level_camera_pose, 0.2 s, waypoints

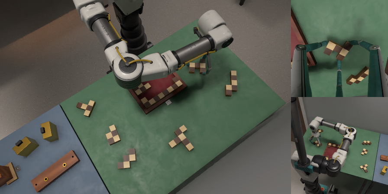R 201 941 559, 1 100 0, 99 -1 -11, 85, tips 0 -50 199, 43 23 200, -42 23 200. Base. Camera 961, -6 92 39, 100 7 0
R550735390501600500599499489085t500500500i500500500m500500500 B500500500

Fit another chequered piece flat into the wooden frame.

R550729390501600500599499489070t500508500i475492496m525492496
